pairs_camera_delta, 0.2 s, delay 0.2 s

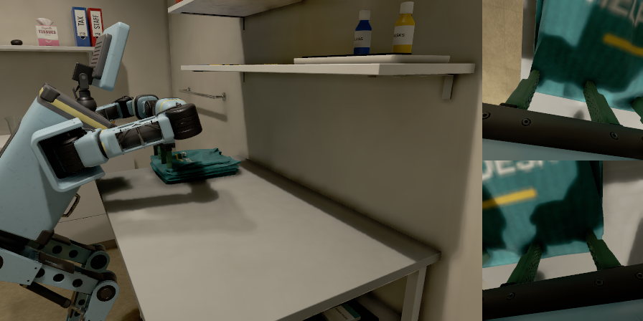R -303 11 1364, 0 96 27, 48 24 -85, 66. L -370 -26 1503, 1 96 28, 46 24 -85, 66. Base. Camera 1236, 0 -96 -27

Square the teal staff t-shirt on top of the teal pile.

R: position x=+0 y=+14 z=+4 rotation rx=+0.0 ry=+0.0 rz=+0.0 | L: position x=+0 y=+14 z=+4 rotation rx=+0.0 ry=+0.0 rz=-0.1 | base forward=+0 left=+0 turn_left=+0.0
